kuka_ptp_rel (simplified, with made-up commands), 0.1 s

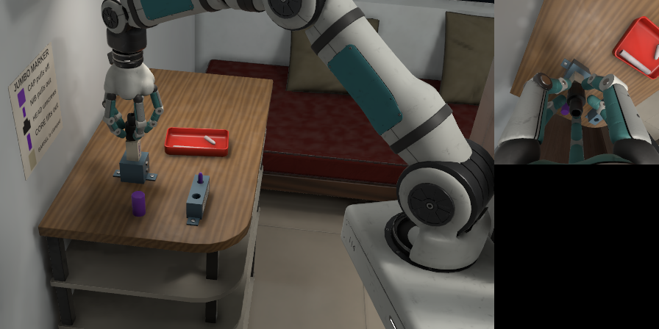R joints 49 45 70 0 65 169, 495 -497 128, 0 0 -100, -79 61 0, 38, tips 0 -27 146, 25 -8 146, 16 22 146, -16 22 146, -26 -8 146. Torso joints 647. Camera 522 640 813, -20 -80 -57, -98 21 5

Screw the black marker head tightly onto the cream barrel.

PTP_REL {A1 0.00, A2 0.08, A3 -0.14, A4 -0.02, A5 0.19, A6 -3.98}
GRIP(39.0)
